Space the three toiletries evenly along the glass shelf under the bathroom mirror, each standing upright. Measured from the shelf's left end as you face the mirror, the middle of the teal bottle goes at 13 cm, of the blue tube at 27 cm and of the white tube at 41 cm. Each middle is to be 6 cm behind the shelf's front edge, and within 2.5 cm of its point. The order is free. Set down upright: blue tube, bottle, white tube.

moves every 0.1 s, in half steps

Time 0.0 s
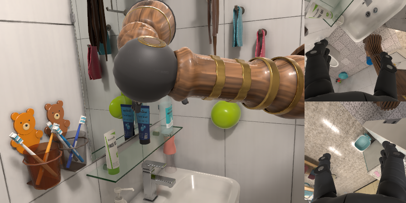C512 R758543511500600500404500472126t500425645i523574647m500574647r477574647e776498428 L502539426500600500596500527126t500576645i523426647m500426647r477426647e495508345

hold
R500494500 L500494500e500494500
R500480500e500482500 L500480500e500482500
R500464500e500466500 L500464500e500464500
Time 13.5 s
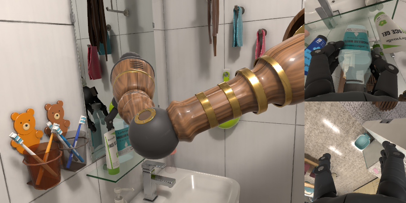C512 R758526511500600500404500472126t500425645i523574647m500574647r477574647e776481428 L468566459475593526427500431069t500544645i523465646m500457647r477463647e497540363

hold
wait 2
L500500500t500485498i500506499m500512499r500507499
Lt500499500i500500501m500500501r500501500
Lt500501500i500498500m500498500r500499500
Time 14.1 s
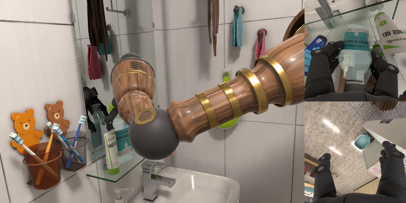C512 R758526511500600500404500472126t500425645i523574647m500574647r477574647e776481428 L468566459475593527427500431072t500545645i523464647m500456647r477461647e497540363

Lt500502500i500497500m500497500r500497500
Lt500503500i500496500m500497500r500496500
Lt500507500i500487500m500493500r500489500
Lt500514500i500481500m500489500r500482500
Lt500510500i500485500m500492500r500487500
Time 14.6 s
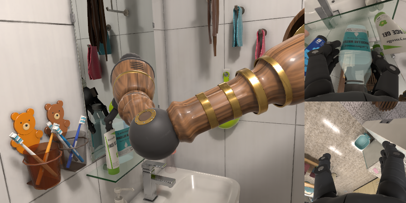C512 R758526511500600500404500472126t500425645i523574647m500574647r477574647e776481428 L468567459475593526427500431085t500552645i523453647m500449647r477451647e497540363

Lt500505500i500492500r500494500
hold
hold
hold
L502494498
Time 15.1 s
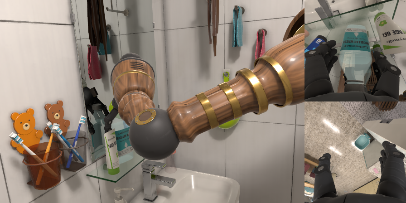C512 R758526511500600500404500472126t500425645i523574647m500574647r477574647e776481428 L468567459475593526427500431093t500556645i523445647m500445647r477445647e497540363

L504482494
L509464491
L513444487
L515426481
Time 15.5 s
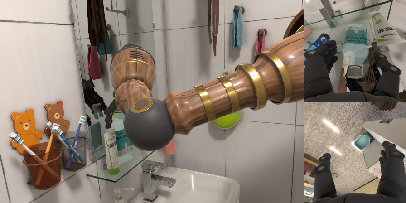C512 R758526511500600500404500472126t500425645i523574647m500574647r477574647e776481428 L470557456475593526427500431094t500556645i523445647m500445647r477445647e495535362

L518416479
L517420481
L515434485
L509454489
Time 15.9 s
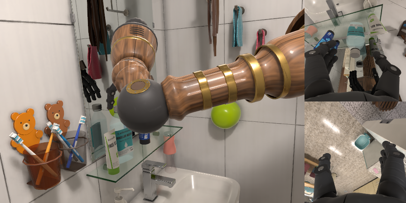C512 R758526511500600500404500472126t500425645i523574647m500574647r477574647e776481428 L474541453475593527427500431094t500556645i523445647m500445647r477445647e493526361

L505472492
L502484496
L502494498
hold
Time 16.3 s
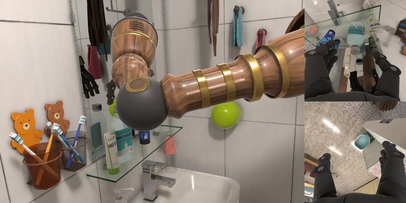C512 R758526511500600500404500472126t500425645i523574647m500574647r477574647e776481428 L474538452475593526427500431094t500556645i523445647m500445647r477445647e493525361

hold
L498500500498506498500t500495500i500503500m500503500r500503500
L494502498494514498500t500487500i500511500m500510500r500511500
L490506495488524497500t500488500m500510500r500511500
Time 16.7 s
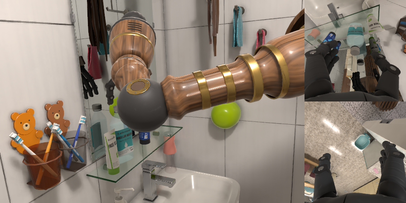C512 R758526511500600500404500472126t500425645i523574647m500574647r477574647e776481428 L473538451478594525422499437082t500550645i523451647m500450647r477451647e493526362

L486512495484536497500i500511500m500511500r500511500
L485516491484546497500i500511500m500511500r500511500
L483520485484552499500t500497500i500512500m500511500r500512500
L484522477484554501500t500495500i500512500m500512500r500512500
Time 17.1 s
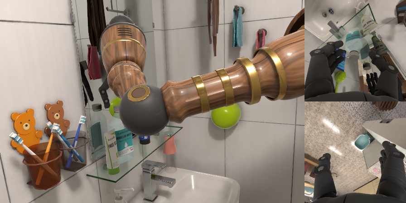C512 R758526511500600500404500472126t500425645i523574647m500574647r477574647e776481428 L470542450487597520407495464066t500545645i523462647m500462647r477462647e493529365

L484526473482554501500t500492500i500505500m500505500r500505500
L480530466482552503500t500489500i500505500m500506500r500505500
L477534462482550505500t500499500i500502500m500502500r500502500
L479530462481542507500t500494499i500507499m500507499r500507499
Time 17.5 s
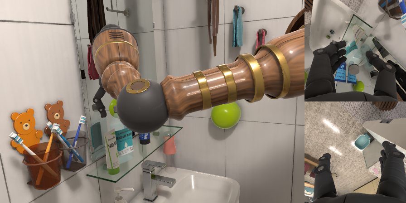C512 R758526511500600500404500472126t500425645i523574647m500574647r477574647e776481428 L466549442492599511401491505050t500537645i523469647m500469647r477469647e493526361

L480524468485532507500t500497500i500502500m500502500r500502500
L486516477492522503500t500495500m500501500
L493510485494514502500t500497500i500500499m500501500r500500499
L498504494498506502500t500489498i500505499m500505499r500505499
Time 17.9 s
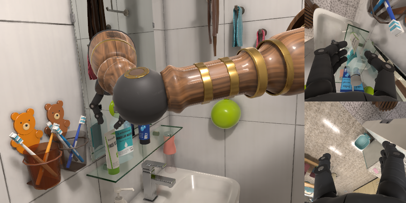C512 R758526511500600500404500472126t500425645i523574647m500574647r477574647e776481428 L463553437490599504404489525043t500533645i523472646m500472647r477472646e493520356

Lt500498500i500499500m500499500r500499500
Lm500498500
hold
L498500498t500496500i500504500m500505500r500504500
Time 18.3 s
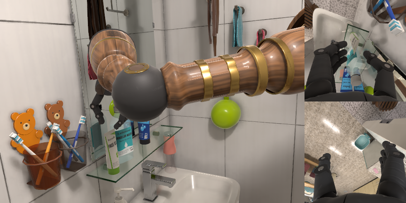C512 R758526511500600500404500472126t500425645i523574647m500574647r477574647e776481428 L463553437489599504404489525041t500530645i523472647m500471647r477472647e492519355

L498510498m500505500
L498522500500502498500i500505500m500505500r500505500
L496540502500502494500t500499500i500501500m500501500r500501500
L494556502501502492500t500495499i500502499m500503499r500502499
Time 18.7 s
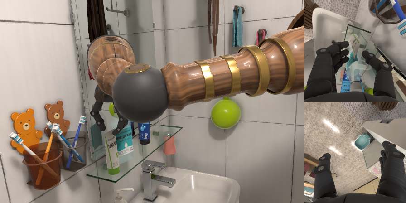C512 R758526511500600500404500472126t500425645i523574647m500574647r477574647e776481428 L462560437492600505404491526033t500526645i523476646m500476647r477476646e493519354

L494558502500502494500t500499500i500501500m500501500r500501500
L496552502500502494500t500494498i500503499m500504499r500503499
L500536502t500499501i500501501m500500501r500500501
L502520500t500496500i500501500m500502500r500501500
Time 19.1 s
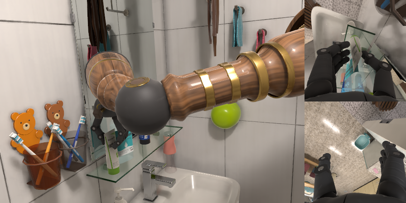C512 R758526511500600500404500472126t500425645i523574647m500574647r477574647e776481428 L462570437496600505404495527027t500523644i523478646m500478647r477478646e493524355

L500506500500500500500t500502501i500499500m500499500r500499500
L500500500t500501500
Lm500499500
hold
Lt500497500i500503500m500504500r500503500
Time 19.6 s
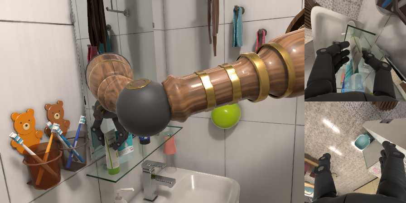C512 R758526511500600500404500472126t500425645i523574647m500574647r477574647e776481428 L462571437496600505404495527028t500524645i523477646m500478646r477477646e494525355

Lt500496500
Li500504500m500505500r500504500
Lt500496500i500504500m500504500r500504500
Lt500496500m500504500
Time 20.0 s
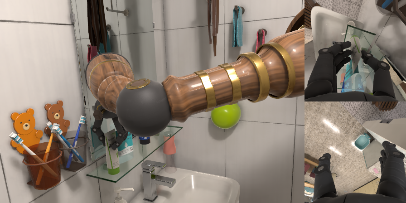C512 R758526511500600500404500472126t500425645i523574647m500574647r477574647e776481428 L462571437496600505404495527020t500520645i523481646m500483646r477481646e494525355

Lt500496500i500504500m500504500r500504500
Lt500501500m500500501
Li500504501r500504501
Li500504501
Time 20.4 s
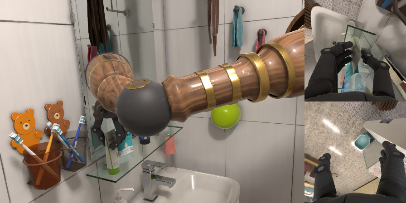C512 R758526511500600500404500472126t500425645i523574647m500574647r477574647e776481428 L462571437496600505404495527019t500520645i523485647m500483647r477485647e493525355

Li500504500m500500499r500505500
Li500506500r500500499
Li500506499
Li500505500r500498500
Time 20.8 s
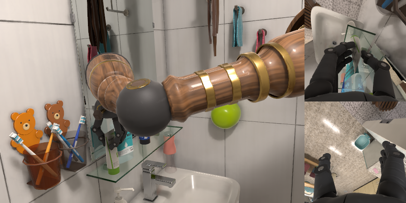C512 R758526511500600500404500472126t500425645i523574647m500574647r477574647e776481428 L462571437496600505404495527019t500521645i523490647m500484646r477486646e494525355

Li500505500
Lt500496499i500501500m500502500r500502500
Lt500492497i500503498m500504499r500504499
Li500502498m500503499
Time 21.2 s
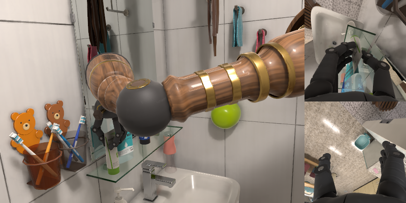C512 R758526511500600500404500472126t500425645i523574647m500574647r477574647e776481428 L462571437496600505404495527016t500519644i523492647m500485646r477486647e494525355

Lt500493498
L500498498t500493497i500504498m500503499r500504498
L500490498t500493498
L500480500
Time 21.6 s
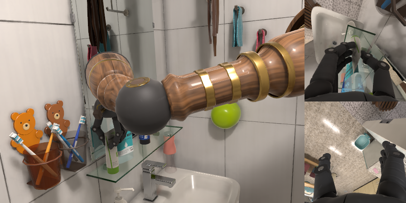C512 R758526511500600500404500472126t500425645i523574647m500574647r477574647e776481428 L462570437496600505404495527016t500518644i523492646m500485646r477486646e493524355

L500476500t500493498r500504499
L500480500
Lt500491497i500505498m500504499r500505499
Lt500490497i500506498m500505499r500506498
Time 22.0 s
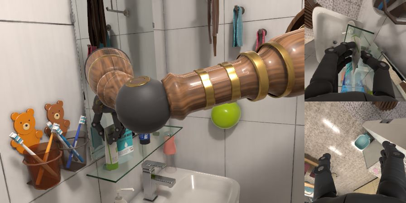C512 R758526511500600500404500472126t500425645i523574647m500574647r477574647e776481428 L462566437496600505404495527015t500518644i523492646m500485646r477486647e493524355

L500498498t500489496i500507497m500506498
Lr500507497
hold
L504498500
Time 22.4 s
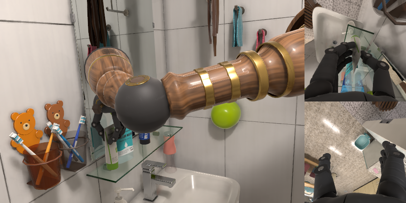C512 R758526511500600500404500472126t500425645i523574647m500574647r477574647e776481428 L462566437496600505404495527015t500518644i523492646m500486646r477487646e493524355

L510496501500498500500
L522494504498496500500
L540490507498494498500
L557486512500490498500
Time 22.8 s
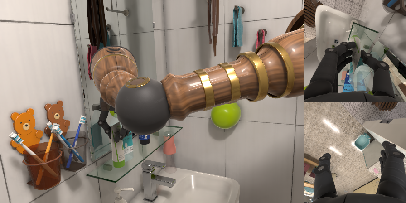C512 R758526511500600500404500472126t500425645i523574647m500574647r477574647e776481428 L468565439497600504403496523015t500518644i523492646m500486646r477487646e493524356

L575484522502488498500
L586484532506488496500
L585490542510488495500
L578496552514492495500
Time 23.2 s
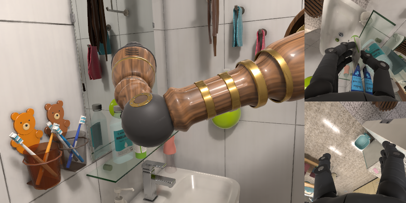C512 R758526511500600500404500472126t500425645i523574647m500574647r477574647e776481428 L484562445498600508401497515015t500518644i523492646m500486646r477487646e495532360

L572498563518494495500
L565500569520494495500
L559500575520494495500
L554496578520494495500
